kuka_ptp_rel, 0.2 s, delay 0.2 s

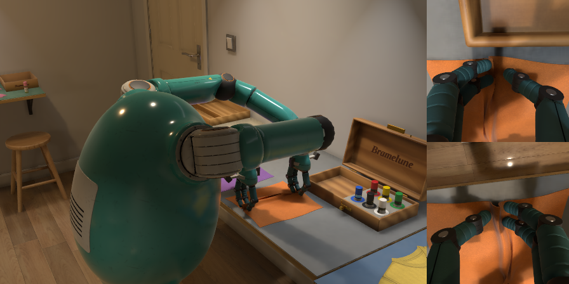R joints 99 18 -95 98 82 -68 15, 341 87 18, 0 3 -100, 5 100 3, 15, tips 0 -18 145, 12 16 147, -12 13 147. L joints 100 31 -102 67 -80 65 -39, 553 75 17, 1 3 -100, -6 -100 -3, 14, tips 0 16 145, 12 -16 147, -12 -13 147. Torso joints 462. Base. Camera -420 -1042 796, 46 81 -37, 86 -50 -2

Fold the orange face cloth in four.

R: PTP_REL {A1 -0.08, A2 0.51, A3 -0.06, A4 0.42, A5 -0.09, A6 0.06, A7 -0.08}
R: GRIP(0.1)
R: SET_thumb({thumb_x 0.0, thumb_y 3.7, thumb_z -0.8})
R: SET_index({index_x 0.0, index_y -3.0, index_z -0.1})
R: SET_middle({middle_x 0.0, middle_y -3.7, middle_z 0.1})
L: PTP_REL {A1 0.06, A2 -0.32, A3 0.06, A4 -0.21, A5 0.03, A6 0.11, A7 0.13}
L: GRIP(0.0)
L: SET_thumb({thumb_x 0.0, thumb_y -4.1, thumb_z -0.4})
L: SET_index({index_x 0.0, index_y 3.6, index_z -0.5})
L: SET_middle({middle_x 0.0, middle_y 2.7, middle_z 0.1})
